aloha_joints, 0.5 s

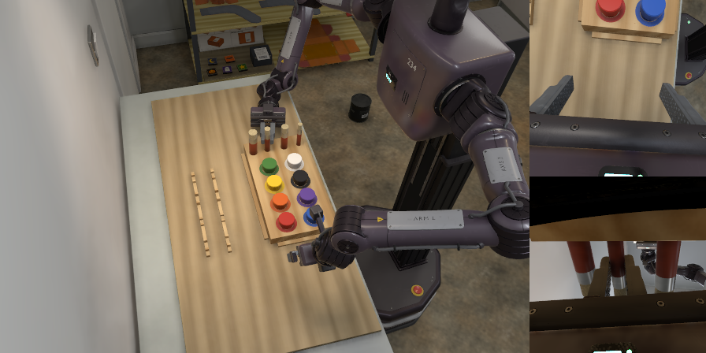R joints 56 66 -120 92 44 47 -112, 426 -174 85, 33 94 -1, -94 33 1, 16. L joints 113 68 -127 103 -58 30 -147, 452 269 145, -4 -48 -88, -100 8 0, 110. Torso joints 782. Base. Camera 758 803 1204, -20 -59 -78, -95 31 0
[1.978, 1.187, -2.216, 1.791, -1.017, 0.520, -2.569, 1.00, 0.981, 1.155, -2.099, 1.608, 0.773, 0.819, -1.963, 0.15, 0.782, 0.000, 0.000, 0.000]

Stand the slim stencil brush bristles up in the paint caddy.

[1.978, 1.187, -2.216, 1.791, -1.017, 0.521, -2.569, 1.00, 0.962, 1.138, -2.093, 1.585, 0.789, 0.822, -1.964, 0.29, 0.782, 0.000, 0.000, 0.000]
